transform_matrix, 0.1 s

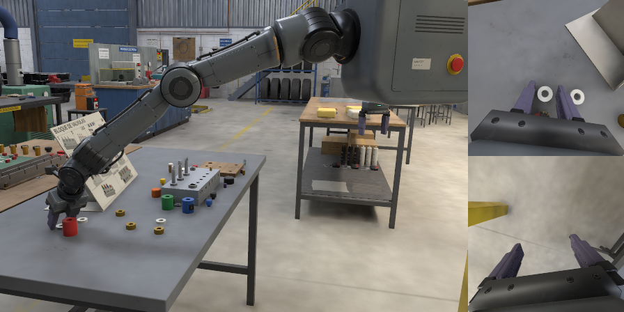R 518 -289 205, 0 0 -100, 0 100 0, 94. L 315 873 20, 48 28 -83, 50 -87 0, 42. Base. Camera -891 730 485, 93 -29 -23, -29 -96 2
right matrix: -1.000 0.001 0.000 0.518 0.001 1.000 0.000 -0.289 0.000 0.000 -1.000 0.205; gripper: 0.094
left matrix: 0.719 0.499 0.483 0.315 0.411 -0.866 0.283 0.873 0.560 -0.005 -0.829 0.020; gripper: 0.042
base: 0.000 0.000 0.000

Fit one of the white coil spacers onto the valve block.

left matrix: 0.719 0.499 0.483 0.315 0.411 -0.867 0.283 0.873 0.560 -0.005 -0.829 0.020; gripper: 0.021
